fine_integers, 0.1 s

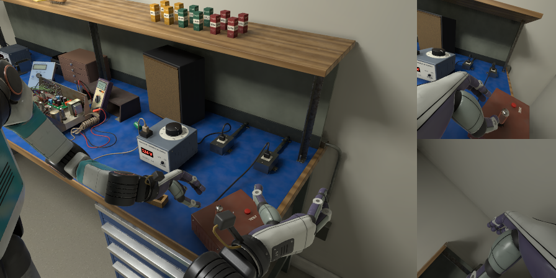R 588 -111 377, 37 93 -4, 93 -36 7, 93, tips 15 -10 122, 21 103 119, 4 105 123, -13 105 119, -28 101 98. L 452 128 159, 75 -25 -62, -31 -95 0, 38, tips 15 -21 122, 24 -74 123, 6 -74 123, -9 -32 78, -18 -32 70. Camera 365 -499 788, 15 81 -57, 98 -18 0
58832,-11118,37729,-14877,-10931,-15065,9310,1484,-972,12204,2127,10338,11906,394,10507,12291,-1255,10536,11947,-2837,10149,9843,45212,12792,15904,26712,-4250,12981,3838,1519,-2083,12224,2387,-7399,12270,600,-7444,12310,-858,-3166,7832,-1785,-3170,7008

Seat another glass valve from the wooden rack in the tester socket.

58818,-11099,37713,-14884,-10930,-15070,9310,1481,-970,12205,2128,10337,11907,393,10506,12291,-1256,10535,11947,-2837,10149,9843,42118,13816,17817,26725,-4216,12972,3861,1492,-2046,12248,2391,-7405,12269,596,-7433,12310,-855,-3176,7747,-1769,-3194,7117
